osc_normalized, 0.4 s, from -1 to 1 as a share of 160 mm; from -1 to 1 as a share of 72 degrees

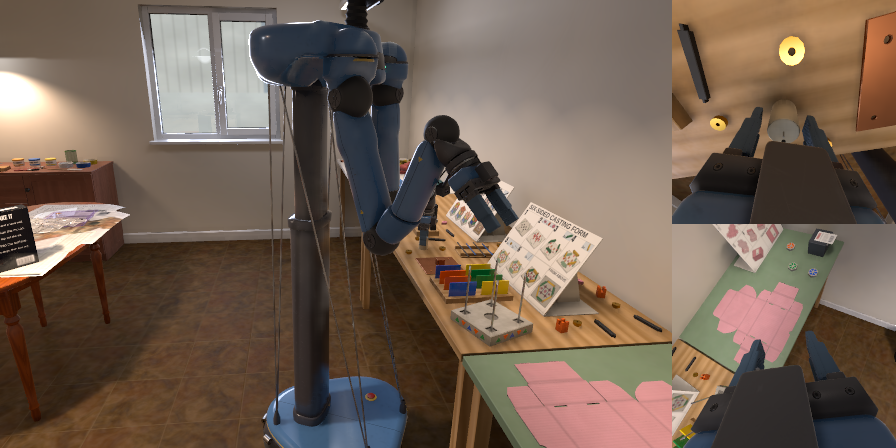R 463 -436 1257, 61 -35 -71, -50 -87 0, 60. L 208 546 840, 0 0 -100, 1 -100 0, 59. Base. Camera 413 -1328 1523, -30 90 -31, 95 32 1

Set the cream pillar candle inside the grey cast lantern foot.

[0.000, 0.000, 0.000, 0.000, 0.000, 0.000, -0.28, 0.000, -0.001, -0.002, 0.000, 0.000, 0.000, 0.30, 0.000, 0.000, 0.000]
